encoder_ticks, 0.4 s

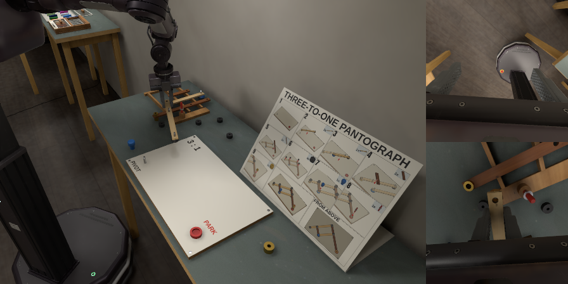R joints 91 88 -124 113 -59 -12 77, 321 -412 90, 0 0 -100, 57 -82 0, 19. L joints -29 130 35 116 -72 30 142, 429 291 355, 0 0 -100, 0 -100 0, 110. Torso joints 888. Base. Camera -608 -983 704, 74 31 -60, 38 -93 -1
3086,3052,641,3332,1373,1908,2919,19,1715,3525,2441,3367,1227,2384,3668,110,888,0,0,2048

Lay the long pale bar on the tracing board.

3021,3282,669,3431,1390,1860,2501,0,1714,3526,2441,3366,1227,2384,3668,110,888,0,0,2048
